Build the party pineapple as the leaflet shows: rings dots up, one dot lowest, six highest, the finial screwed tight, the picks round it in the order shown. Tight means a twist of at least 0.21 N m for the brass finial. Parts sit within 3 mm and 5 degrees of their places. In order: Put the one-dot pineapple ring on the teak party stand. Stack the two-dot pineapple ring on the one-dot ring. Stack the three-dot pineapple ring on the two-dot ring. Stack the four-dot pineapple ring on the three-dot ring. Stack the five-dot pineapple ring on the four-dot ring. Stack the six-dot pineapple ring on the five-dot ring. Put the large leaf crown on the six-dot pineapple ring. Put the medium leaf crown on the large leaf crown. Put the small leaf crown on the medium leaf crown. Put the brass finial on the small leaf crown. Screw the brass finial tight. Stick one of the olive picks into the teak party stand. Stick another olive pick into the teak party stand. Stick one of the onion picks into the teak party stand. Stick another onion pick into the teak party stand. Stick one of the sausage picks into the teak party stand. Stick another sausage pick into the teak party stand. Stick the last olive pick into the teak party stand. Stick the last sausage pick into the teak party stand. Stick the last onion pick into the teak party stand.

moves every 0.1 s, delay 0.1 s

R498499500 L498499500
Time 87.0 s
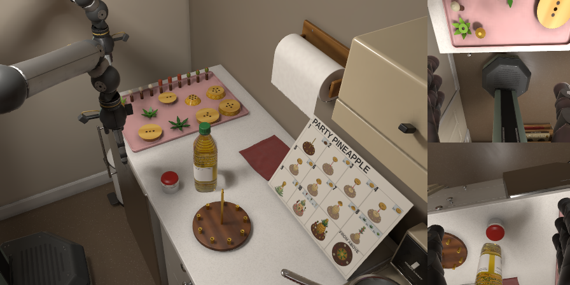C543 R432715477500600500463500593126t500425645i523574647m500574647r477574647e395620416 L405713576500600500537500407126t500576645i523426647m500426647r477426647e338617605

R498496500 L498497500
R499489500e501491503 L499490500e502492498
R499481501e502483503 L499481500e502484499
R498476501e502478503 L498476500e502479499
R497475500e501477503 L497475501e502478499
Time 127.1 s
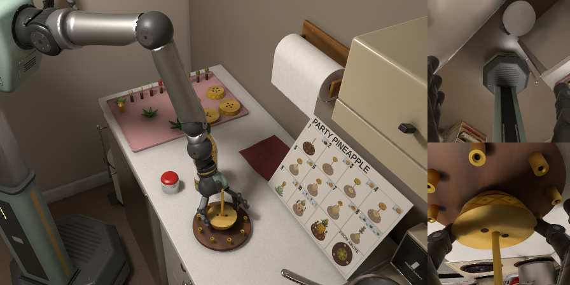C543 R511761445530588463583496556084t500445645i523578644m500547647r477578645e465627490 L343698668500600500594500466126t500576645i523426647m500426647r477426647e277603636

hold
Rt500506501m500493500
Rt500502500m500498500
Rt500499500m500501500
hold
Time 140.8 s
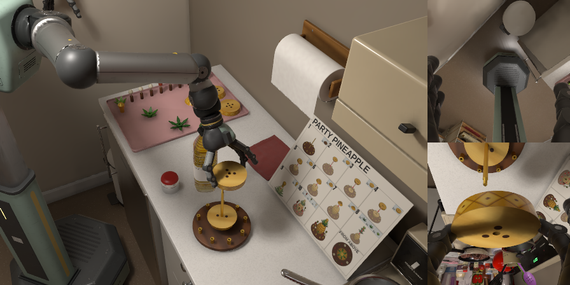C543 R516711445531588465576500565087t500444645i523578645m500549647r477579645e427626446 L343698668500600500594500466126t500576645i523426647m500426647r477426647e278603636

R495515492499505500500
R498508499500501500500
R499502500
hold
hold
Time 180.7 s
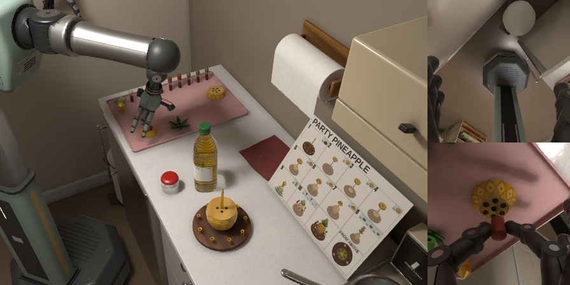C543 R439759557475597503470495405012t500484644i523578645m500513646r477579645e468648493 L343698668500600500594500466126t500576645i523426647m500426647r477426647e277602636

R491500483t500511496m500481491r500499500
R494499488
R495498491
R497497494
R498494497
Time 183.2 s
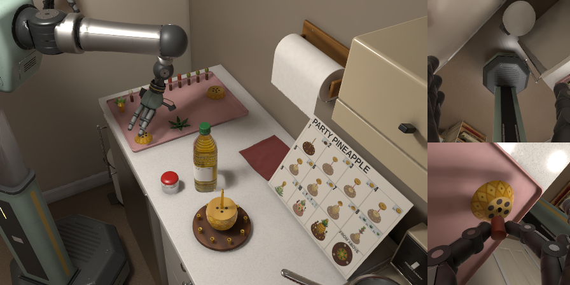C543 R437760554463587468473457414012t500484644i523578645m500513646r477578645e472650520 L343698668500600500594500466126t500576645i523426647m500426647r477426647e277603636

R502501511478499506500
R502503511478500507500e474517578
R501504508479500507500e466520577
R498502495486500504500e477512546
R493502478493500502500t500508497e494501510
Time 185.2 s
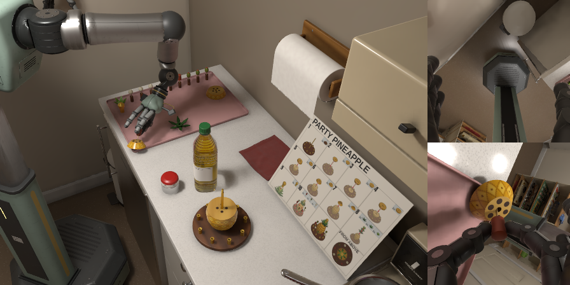C543 R434759543454564438481425437012t500484644i523578645m500514646r477578645e469652544 L343698668500600500594500466126t500576645i523426647m500426647r477426647e277602636

R498498497503500499500
R498497496505500498500
R498496496505500498500
R497496495505500498500
R497496495506500498500
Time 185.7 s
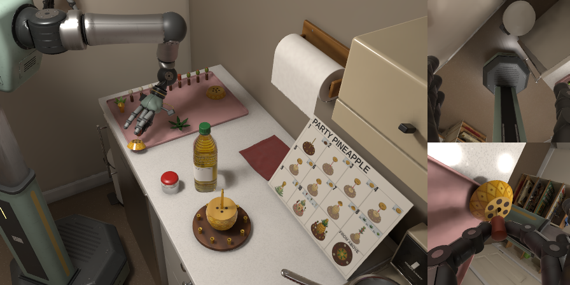C543 R434759542456568442479429433012t500484644i523578645m500514646r477578645e470650538 L343698668500600500594500466126t500576645i523426647m500426647r477426647e277602636

R497496496506500498500
R498497496505500499500
R498497496505500499500
R498497496506500498500
R497497496506500498500
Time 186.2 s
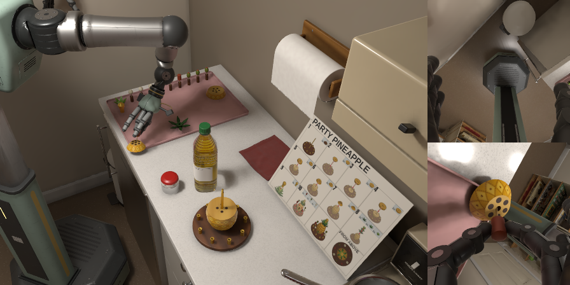C543 R433758540458575449477437426012t500484644i523578645m500514646r477578645e472648527 L342698668500600500594500466126t500576645i523426647m500426647r477426647e277602636

R497497497506501498500
R497497497505501498500e499503480
R498497497505500498500
R498497496506500498500
R498497497506500498500
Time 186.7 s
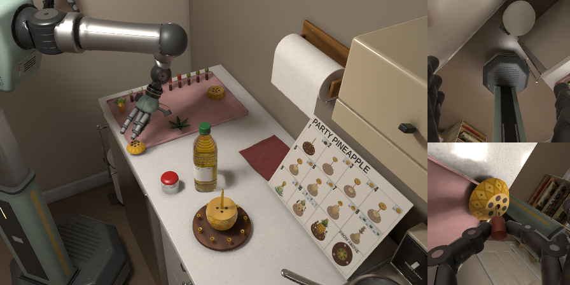C543 R433757539460581458475446420012t500484644i523578645m500514646r477578645e472648515 L343698668500600500594500466126t500576645i523426647m500426647r477426647e277602636

R498497497505500498500
R497497497505500498500
R497497496506500498500
R498498496506500498500
R499496497506500498500
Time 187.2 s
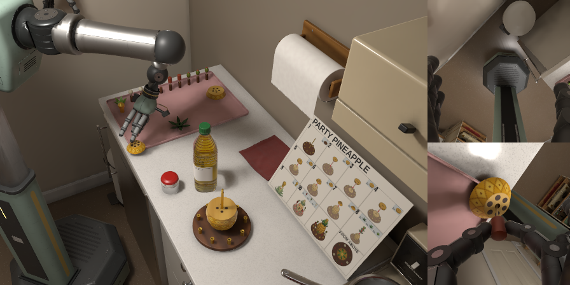C543 R432756538463587467473456415012t500484644i523578645m500514646r477578645e471648504 L343698668500600500594500466126t500576645i523426647m500426647r477426647e277602636

R499490499505500499500
R499485502504500499500
R500483504503500499500
R500484504502500499500
R500490502
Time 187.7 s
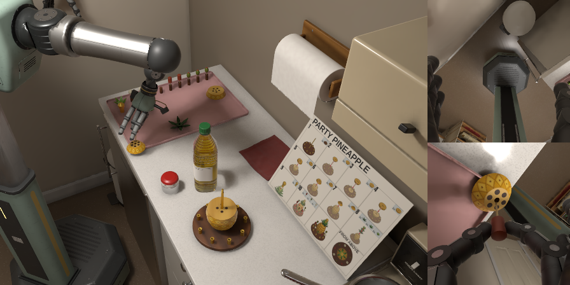C543 R433750538465590475472464411012t500484644i523578645m500514646r477578645e468648494 L343698668500600500594500466126t500576645i523426647m500426647r477426647e277602636

hold
hold
R499499501
R506499508501502499500
R514499517502505498500
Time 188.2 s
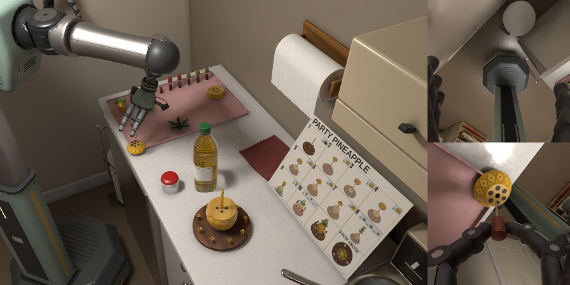C543 R433748539466591475472465411012t500484644i523578645m500514646r477578645e468648494 L343698668500600500594500466126t500576645i523426647m500426647r477426647e277602636

R523499527503508498500
R530499535504509498500
R534499539504510497500
R533499538504511496500
R533498539504511496500
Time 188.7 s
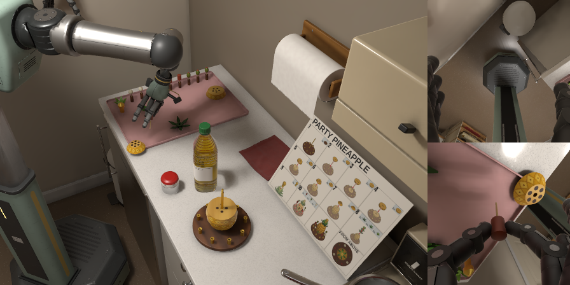C543 R447748555466593485458471414012t500484644i523578645m500514646r477578645e470647500 L343698668500600500594500466126t500576645i523426647m500426647r477426647e277602636

R533498539504511497500
R532498538504510497500
R533499538504510496500
R533499539504511495500
R533499538504511495500
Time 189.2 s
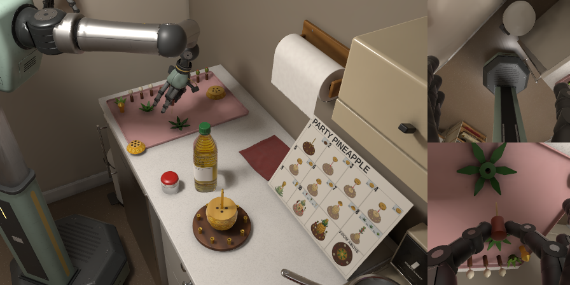C543 R466748577470595498440480422012t500484644i523578645m500513646r477578645e472646513 L343698668500600500594500466126t500576645i523426647m500426647r477426647e277602636

R532498538504510496500
R532498539504510496500
R532498538503511495500e498499536
R533498539503511495500e494498539
R533497540503511495500e493502542
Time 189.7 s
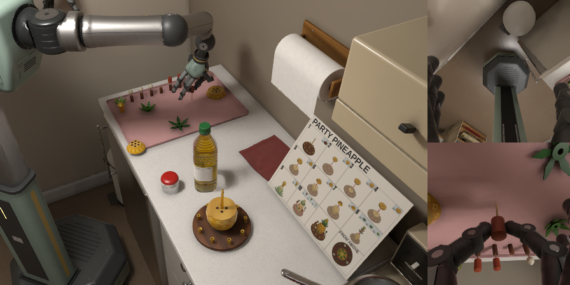C543 R482748597477597508426488434012t500484644i523578645m500513646r477578645e472646530 L343698668500600500594500466126t500576645i523426647m500426647r477426647e277602636

R533498538503511495500
R531499536503510495500
R529500534502509495500
R519506523502507496500
R508511511
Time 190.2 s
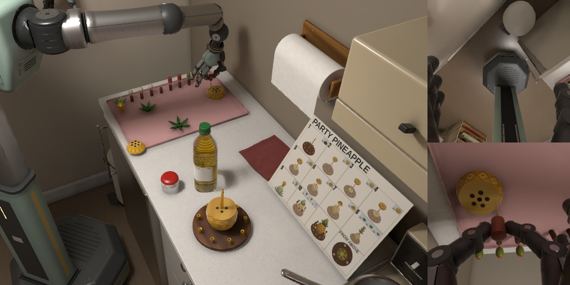C543 R501748618487598517414497449012t500484644i523578645m500513646r477578645e466649553 L343698668500600500594500466126t500576645i523426647m500426647r477426647e277602636

R502508502
hold
hold
hold
hold
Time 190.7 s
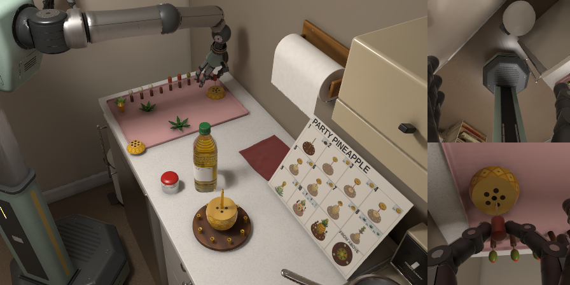C543 R505752623490598518412500453012t500484644i523578645m500513646r477578645e464652557 L343698668500600500594500466126t500576645i523426647m500426647r477426647e277602636

hold
hold
hold
R497498498
R497498498500501500500
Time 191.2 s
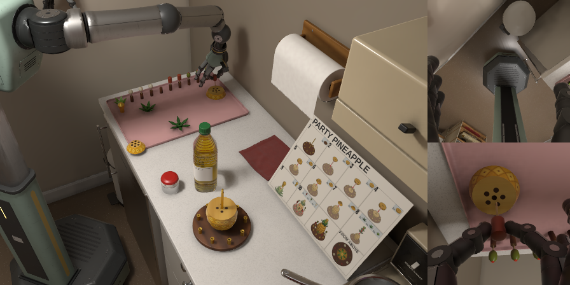C543 R505752624490598518412500453012t500484644i523578645m500513646r477578645e464652557 L343698668500600500594500466126t500576645i523426647m500426647r477426647e277602636

hold
hold
R500501498501500502500
R502503498502500504500
R503505498503500504500
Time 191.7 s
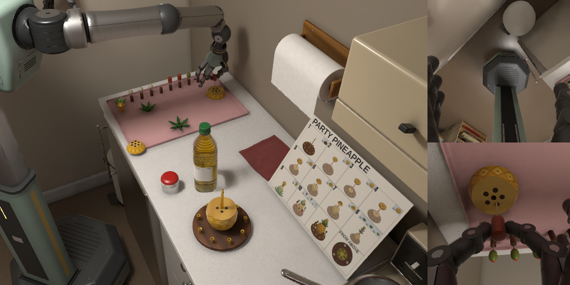C543 R505752623490598519411500454012t500484644i523578645m500513646r477578645e464652558 L343698668500600500594500466126t500576645i523426647m500426647r477426647e277602636

R502506499503500504500
R501506498
R498507498
R497508498
R496509497
